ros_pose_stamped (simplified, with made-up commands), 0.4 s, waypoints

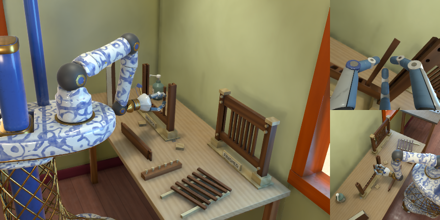R 525 271 895, 96 26 -1, 26 -97 1, 28, tips 0 -22 146, 19 11 147, -18 11 146. Base. Camera -12 -1296 1635, 30 85 -44, 95 -32 4
pose: {position: {x: 0.5254, y: 0.2706, z: 0.8945}, orientation: {x: -0.704, y: -0.096, z: -0.698, w: 0.091}}
gripper: {position: 0.0276}
thumb: {thumb_x: 0.0000, thumb_y: -0.0221, thumb_z: 0.1462}
index: {index_x: 0.0188, index_y: 0.0113, index_z: 0.1465}
middle: {middle_x: -0.0183, middle_y: 0.0110, middle_z: 0.1462}
base: {forward: 0.0000, left: 0.0000, turn_left: 0.000}

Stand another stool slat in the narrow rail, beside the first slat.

pose: {position: {x: 0.4830, y: 0.2327, z: 0.9014}, orientation: {x: -0.806, y: -0.186, z: -0.562, w: -0.005}}
gripper: {position: 0.0293}
thumb: {thumb_x: 0.0000, thumb_y: -0.0231, thumb_z: 0.1462}
index: {index_x: 0.0200, index_y: 0.0113, index_z: 0.1465}
middle: {middle_x: -0.0203, middle_y: 0.0120, middle_z: 0.1462}
base: {forward: 0.0000, left: 0.0002, turn_left: 0.000}
